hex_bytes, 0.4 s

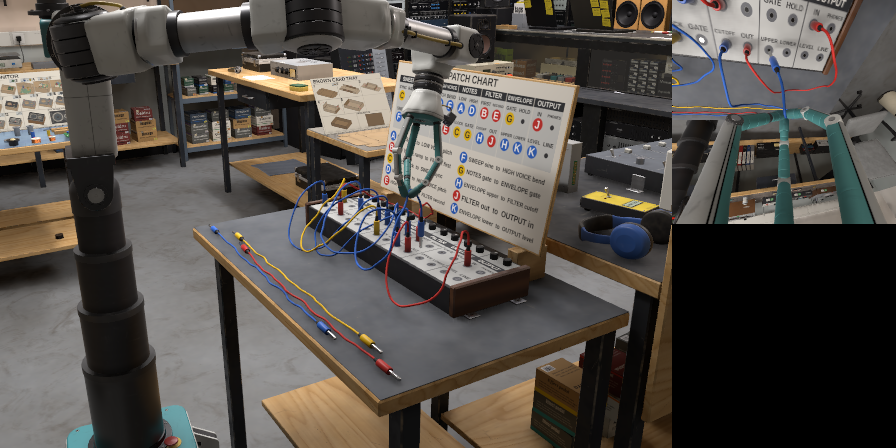R 135 387 1274, -21 91 -37, 17 -33 -93, 0, tips 0 -3 200, 6 5 201, -6 4 201. Base. Camera 607, -1 34 94, 100 2 0

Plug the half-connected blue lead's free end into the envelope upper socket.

8017FF805800800800EA5800800800800800800800800800800800800
